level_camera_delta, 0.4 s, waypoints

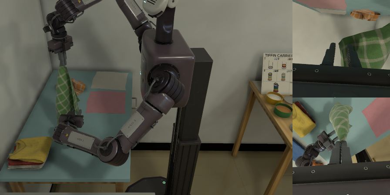R -368 601 1133, 0 100 0, 51 0 86, 2. L -326 869 1100, 4 18 98, -100 0 4, 25. Base. Camera 1868, 2 57 82, 100 -4 0

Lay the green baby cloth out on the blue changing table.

R500500500500500500498 L501500500500500500488
